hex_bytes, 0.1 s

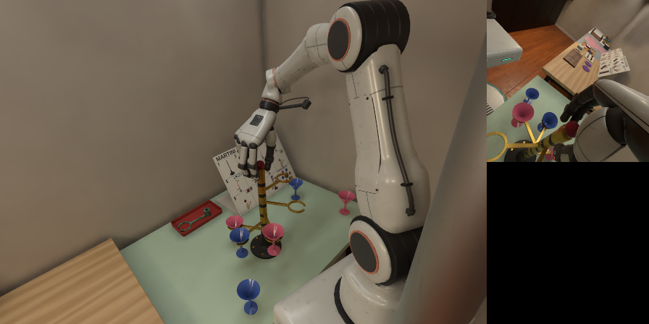R 18 435 734, 0 100 1, -70 0 -71, 43, tips 22 34 177, 34 99 178, 9 98 178, -14 57 94, -30 55 85. Base. Camera 790, -4 48 88, 100 9 0

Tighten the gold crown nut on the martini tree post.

7FE7F97F980A80C7F5CD58008488008007B78008057B9800800800800800800800800800800
